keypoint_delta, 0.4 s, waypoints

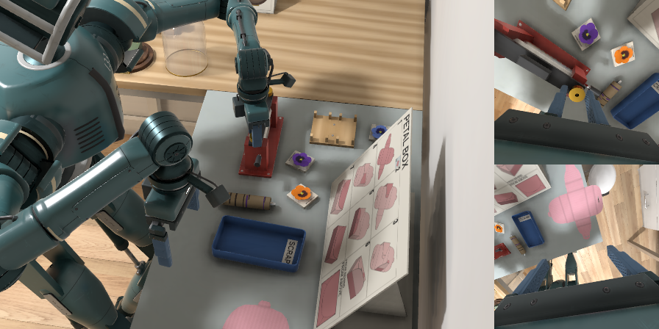R -133 937 741, 0 100 0, -31 0 -95, 110. L -12 1188 1213, 1 100 -1, 19 -1 -98, 34. Base. Camera 1305, -2 73 69, 100 3 0

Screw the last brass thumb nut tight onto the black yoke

R500500500 L500500500540500531461501467 B500500500
